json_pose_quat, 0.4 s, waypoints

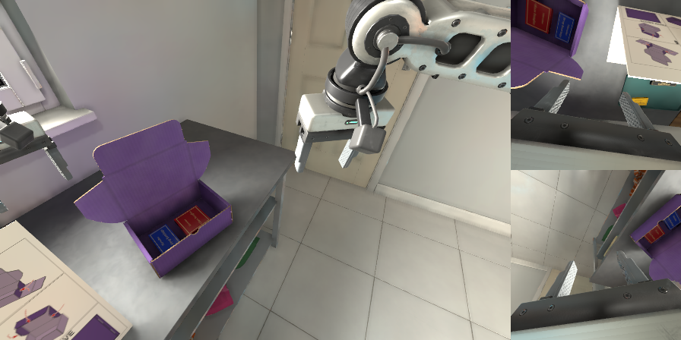R 403 -175 327, 21 0 -98, 0 100 0, 70. L 466 331 282, 3 5 -100, -73 69 1, 88. Base. Head -9 40. Camera 124 -13 560, 76 -12 -64, -16 -99 0
{"right": {"position": [0.403, -0.175, 0.327], "rotation": [0.106, 0.001, 0.994, -0.001], "gripper": 0.070}, "left": {"position": [0.466, 0.331, 0.282], "rotation": [0.023, -0.394, 0.919, 0.016], "gripper": 0.088}, "base": [0.000, 0.000, 0.000], "head": [-0.158, 0.696]}

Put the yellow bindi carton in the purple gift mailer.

{"left": {"position": [0.453, 0.446, 0.252], "rotation": [0.034, -0.435, 0.899, 0.025], "gripper": 0.101}}
